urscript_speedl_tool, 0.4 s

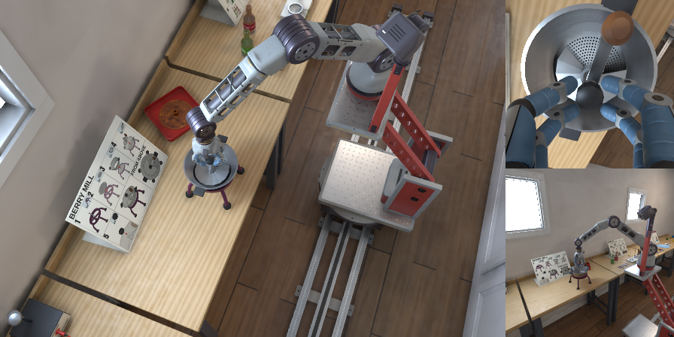R -191 1486 739, -1 100 0, 100 1 2, 25, tips 19 -20 147, 18 21 146, -18 21 147, -18 -21 147. Base. Camera 1703, -2 91 42, 100 2 0

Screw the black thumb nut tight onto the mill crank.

speedl(in_tool([0.000, 0.000, 0.000, 0.00, 0.00, 0.10]), a=5)
rq_move(225)
set_thumb([0.000, 0.018, 0.000])
set_index([0.000, -0.012, 0.000])
set_middle([0.000, -0.012, 0.000])
set_ring([0.000, 0.012, 0.000])
set_base([0.000, 0.000, 0.000])
